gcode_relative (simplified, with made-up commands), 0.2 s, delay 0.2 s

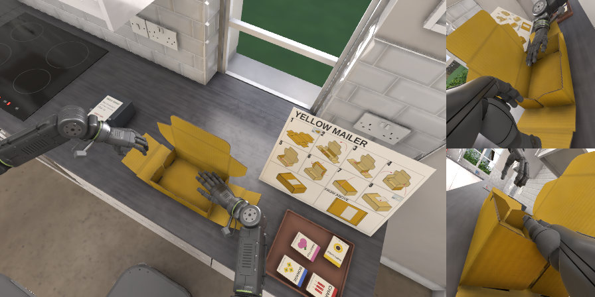R 531 -81 11, 1 48 -88, 38 81 45, 25, tips 46 87 62, 23 121 81, 4 129 86, -15 121 82, -34 104 71. L 502 187 128, 6 -9 -99, -55 83 -11, 56, tips 13 -7 105, 17 -75 106, 3 -75 105, -10 -75 102, -23 -77 91. Base. Camera 290 -220 844, 46 20 -87, 48 -88 5

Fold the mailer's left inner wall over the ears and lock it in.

T1 G91 G1 X0.0 Y0.0 Z0.0 A0.0 B0.0 C0.0 S23.8
T1 M100 (thumb) -3.0 0.9 -0.1
T2 G91 G1 X-2.6 Y24.3 Z-8.0 A-0.8 B-0.7 C8.0 S47.2
T2 M100 (thumb) 0.1 -3.5 0.2
T2 M100 (middle) 0.0 -1.1 0.0
